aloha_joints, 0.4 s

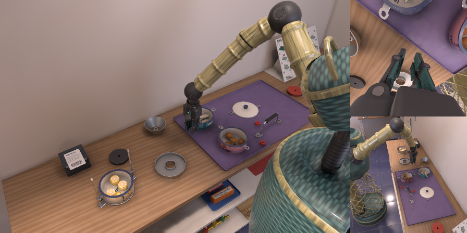R joints 131 20 25 109 -53 -40 127, 711 -154 118, 2 1 -100, -98 -20 -2, 24. Torso joints 728. Base. Camera -46 583 1087, 59 -49 -65, -65 -76 -3
[2.293, 0.341, 0.433, 1.899, -0.921, -0.691, 2.209, 0.22, 0.728, 0.000, 0.000, 0.000]

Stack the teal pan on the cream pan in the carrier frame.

[2.294, 0.488, 0.346, 1.851, -0.948, -0.742, 2.098, 0.22, 0.728, 0.000, 0.000, 0.000]
